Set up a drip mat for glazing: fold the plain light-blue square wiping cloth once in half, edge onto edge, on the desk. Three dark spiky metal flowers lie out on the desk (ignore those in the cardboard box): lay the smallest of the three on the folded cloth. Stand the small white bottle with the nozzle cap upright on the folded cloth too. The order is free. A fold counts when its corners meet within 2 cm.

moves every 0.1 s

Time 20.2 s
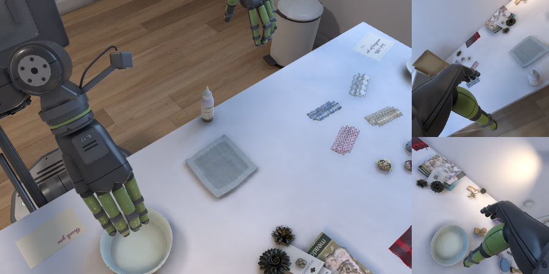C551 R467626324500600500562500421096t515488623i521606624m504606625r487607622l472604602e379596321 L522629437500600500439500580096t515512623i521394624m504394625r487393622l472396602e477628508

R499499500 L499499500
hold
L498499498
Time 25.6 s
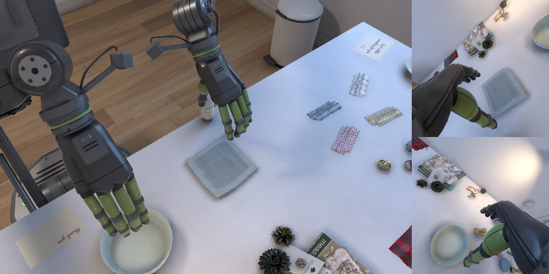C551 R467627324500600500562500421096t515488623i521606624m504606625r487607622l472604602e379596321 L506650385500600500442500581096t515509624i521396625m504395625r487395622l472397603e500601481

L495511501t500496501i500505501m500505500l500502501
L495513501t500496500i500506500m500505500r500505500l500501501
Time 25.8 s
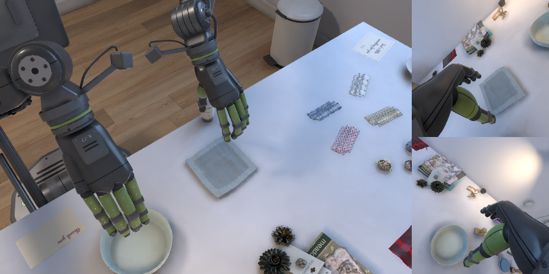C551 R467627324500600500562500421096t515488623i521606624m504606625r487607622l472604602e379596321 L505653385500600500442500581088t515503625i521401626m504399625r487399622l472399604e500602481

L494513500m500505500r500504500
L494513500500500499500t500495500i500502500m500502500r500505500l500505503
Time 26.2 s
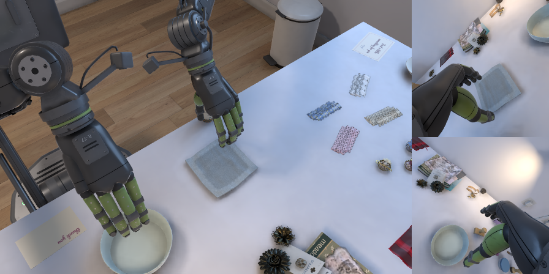C551 R467627324500600500562500421096t515488623i521606624m504606625r487607622l472604602e379596321 L503659385500600500442500581072t515493625i521408626m504404625r488405621l472404607e500604480

L495513500t500499499m500505500r500505500l500502501
L495513501t500502499i500502499m500505500r500505500l500506502
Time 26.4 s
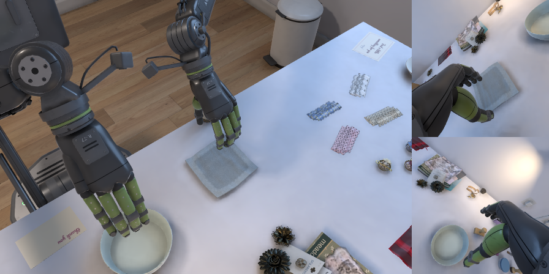C551 R467627324500600500562500421096t515488623i521606624m504606625r487607622l472604602e379596321 L502663385500600500442500581073t515495625i521409625m504407625r488408621l472405607e500605480

L496512501i500504500m500505500r500505500
L496511501t500496500i500505500m500505500r500505500
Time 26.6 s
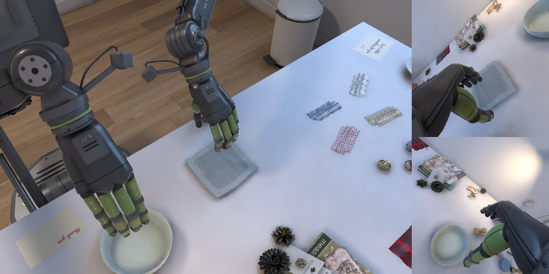C551 R467627324500600500562500421096t515488623i521606624m504606625r487607622l472604602e379596321 L502665385500600500442500581069t515494624i521411625m504409625r488410621l472410609e500605480

L497511500t500496500i500506500m500505500r500505500l500504501
L497512500t500496500i500505500m500505500r500505500l500506500
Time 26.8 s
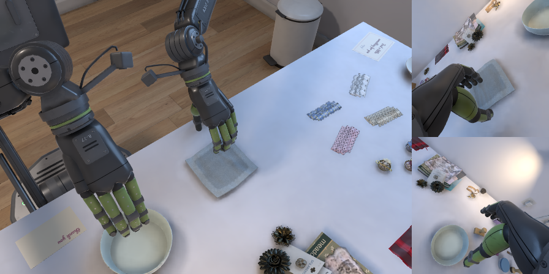C551 R467627324500600500562500421096t515488623i521606624m504606625r487607622l472604602e379596321 L501667385500600500442500581064t515492624i521414625m504412625r488413621l473412609e500606480

L498512500t500496500i500505500m500505500r500505500
L498511500t500491500i500510500m500510500r500510500l500509500
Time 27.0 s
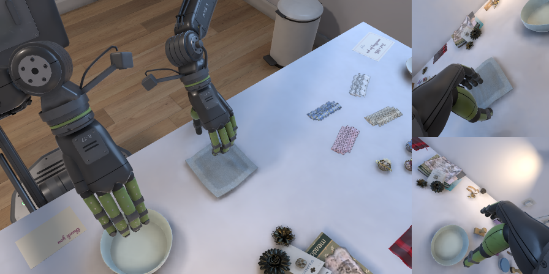C551 R467627324500600500562500421096t515488623i521606624m504606625r487607622l472604602e379596321 L501670385500600500442500581059t515490624i521417625m504416625r488417621l473417609e500607479

L498510500t500489500i500512500m500512500r500512500l500512500
L498508500t500489500i500512500m500512500r500512500l500512500
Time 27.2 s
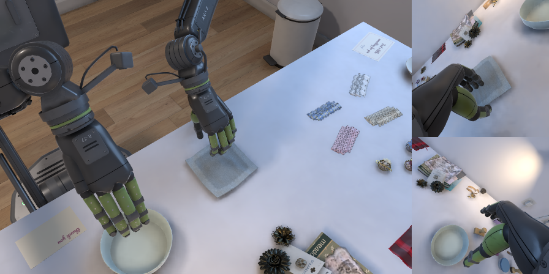C551 R467627324500600500562500421096t515488623i521606624m504606625r487607622l472604602e379596321 L501673385500600500442500581041t515482625i521427625m504425625r488426622l472425609e500608479

L498504501t500490500i500505500m500507500r500505500l500505500
Lt500497500i500504500m500505500r500504500l500503500
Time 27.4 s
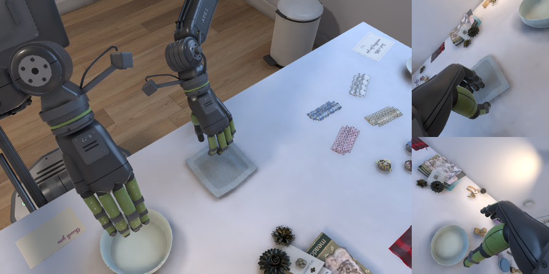C551 R467627324500600500562500421096t515488623i521606624m504606625r487607622l472604602e379596321 L501674385500600500442500581033t515478625i521430625m504429625r488430622l472429609e500609479

Lt500497500m500504500
Lt500494498i500505499m500502499
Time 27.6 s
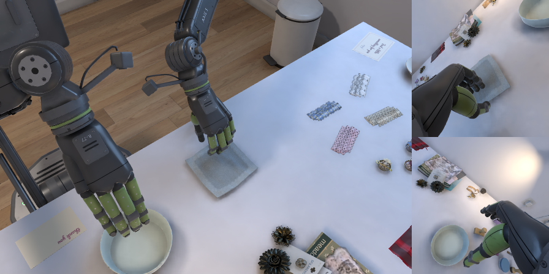C551 R467627324500600500562500421096t515488623i521606624m504606625r487607622l472604602e379596321 L501674385500600500442500581029t515476625i521432625m504432625r488431622l472430609e500609479

L499499500t500498500i500501500m500501500r500501500
L499501500t500492498i500504499m500502499
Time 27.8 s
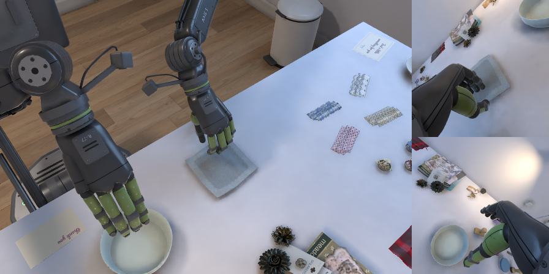C551 R467627324500600500562500421096t515488623i521606624m504606625r487607622l472604602e379596321 L501674385500600500442500581024t515472624i521434625m504432625r488432622l472430609e500609479

L499503500501499500500t500502501i500499501m500499501
L498505501m500500501
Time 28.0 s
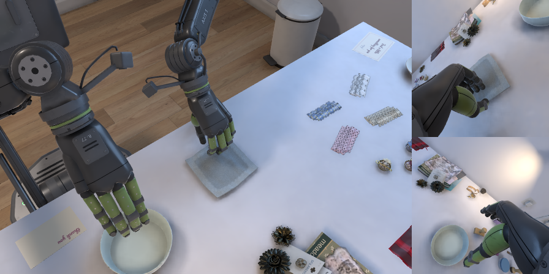C551 R467627324500600500562500421096t515488623i521606624m504606625r487607622l472604602e379596321 L501675385500600501441500581023t515471624i521434625m504432625r488432622l472430609e500609478

L498505501500499500500t500504501
L498505500t500501500i500499500m500501500
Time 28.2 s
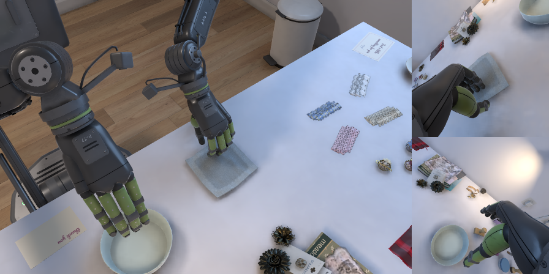C551 R467627324500600500562500421096t515488623i521606624m504606625r487607622l472604602e379596321 L501676385500600501441500581026t515474624i521433626m504432626r488432622l472430609e500610478

L499504500e501498498
L499504500
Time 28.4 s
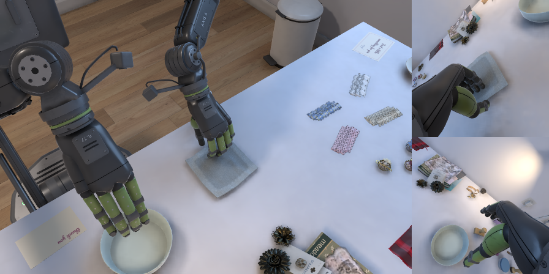C551 R467626324500600500562500421096t515488623i521606624m504606625r487607622l472604602e379596321 L501678386500600500441500580026t515474624i521433626m504433626r488432622l472430609e500609478

L499504500
L499505500
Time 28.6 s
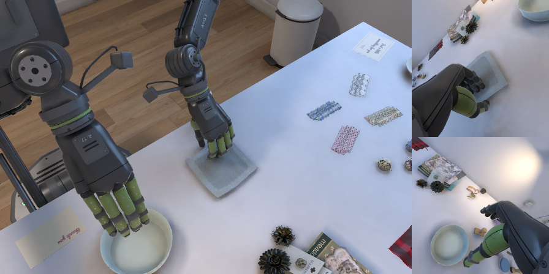C551 R467627324500600500562500421096t515488623i521606624m504606625r487607622l472604602e379596321 L501679385500600500441500580026t515474624i521433626m504433625r488432622l472430609e500610477

L499505500
L498498501m500499500
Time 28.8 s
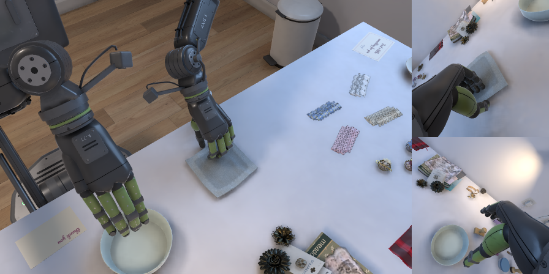C551 R467626324500600500562500421096t515488623i521606624m504606625r487607622l472604602e379596321 L501679385501600500441501580025t515474624i521434625m504434625r488432622l472430609e500610477

L498498501
hold
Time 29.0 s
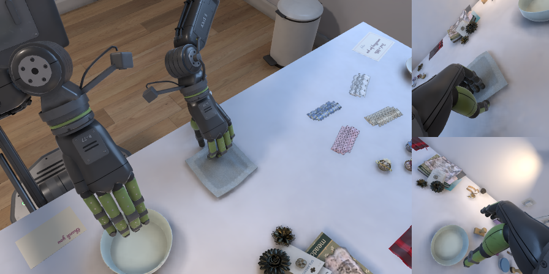C551 R467627324500600500562500421096t515488623i521606624m504606625r487607622l472604602e379596321 L501679385500600500441500580025t515474624i521433625m504433625r488432622l472430609e500610477

hold
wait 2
L500499500t500499500i500501500r500507500l500506500
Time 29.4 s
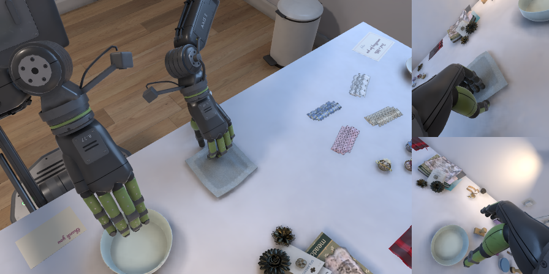C551 R467627324500600500562500421096t515488623i521606624m504606625r487607622l472604602e379596321 L501679385500600500441500580025t515474624i521433625m504433625r488432622l472430609e500610477

L501500498t500493499i500504499m500501500
L501501497t500496500i500505500m500504500r500504500
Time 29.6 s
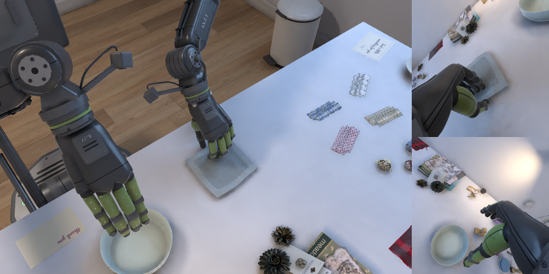C551 R467627324500600500562500421096t515488623i521606624m504606625r487607622l472604602e379596321 L501679385500600500441500580023t515472624i521435625m504433625r488437622l472434609e500610477

L501500496t500496500m500504500r500501500l500501500
L502500496500501500500t500498501i500503501m500504501r500502500l500503500
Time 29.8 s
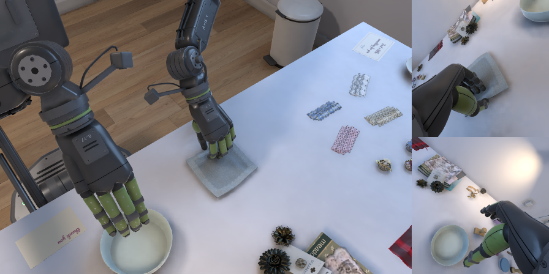C551 R467627324500600500562500421096t515488623i521606624m504606625r487607622l472604602e379596321 L502679384500600500441500580017t515469624i521439625m504437625r488438622l472436609e500610476

L502501497t500497500i500502500m500504500
L502501497t500496500i500504500m500504500r500505500l500505500
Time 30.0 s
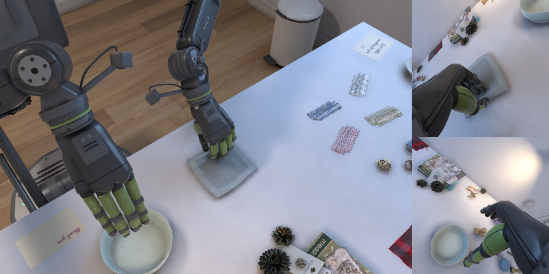C551 R467626324500600500562500421096t515488623i521606624m504606625r487607622l472604602e379596321 L502679383500600500441500581011t515467624i521442625m504440625r488440622l472438609e501610476

L502501497t500495500m500504500
L501501497t500495499m500499500r500505500l500504500
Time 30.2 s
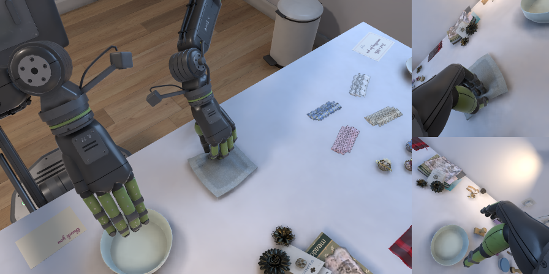C551 R467626324500600500562500421096t515488623i521606624m504606625r487607622l472604602e379596321 L503679383500600500441500581006t515465624i521445624m504443624r488442622l472440609e501610475

Lt501489496i500503499m500501500r500505500l500504500
Lt501483494i500506498m500503499r500505500l500505500
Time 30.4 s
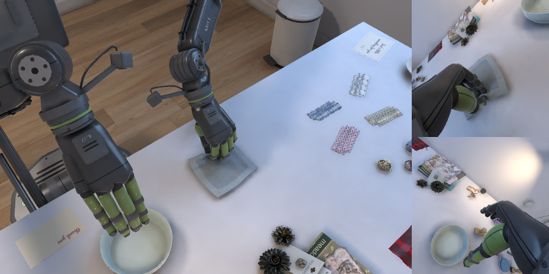C551 R467627324500600500562500421096t515488623i521606624m504606625r487607622l472604602e379596321 L503679382500600500441500581003t516462624i521446624m504443624r488446622l472443609e501610475

L499501500r500503500
hold
